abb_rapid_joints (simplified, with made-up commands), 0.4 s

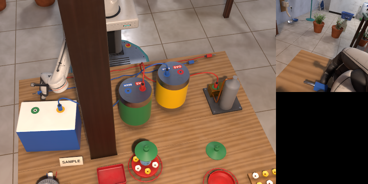R joints 27 67 53 -68 106 137, 567 -454 7, 1 -41 -91, -100 -1 0, 4, tips 24 47 154, 26 82 155, 9 62 91, -14 58 81, -31 59 73. Torso joints 459. Base. Camera 1821 -163 1563, -59 13 -79, 19 98 1
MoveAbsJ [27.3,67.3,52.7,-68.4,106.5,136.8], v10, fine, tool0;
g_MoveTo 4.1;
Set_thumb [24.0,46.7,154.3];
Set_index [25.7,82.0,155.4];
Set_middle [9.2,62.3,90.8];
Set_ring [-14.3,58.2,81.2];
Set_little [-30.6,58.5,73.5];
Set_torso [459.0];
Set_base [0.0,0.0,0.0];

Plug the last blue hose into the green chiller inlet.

MoveAbsJ [28.9,62.4,52.9,-61.8,108.7,135.7], v150, fine, tool0;
g_MoveTo 0.0;
Set_thumb [26.6,59.1,148.4];
Set_index [27.4,72.6,151.5];
Set_middle [9.2,63.7,88.4];
Set_ring [-14.2,60.3,78.9];
Set_little [-30.5,59.3,71.5];
Set_base [-0.1,-0.1,0.0];
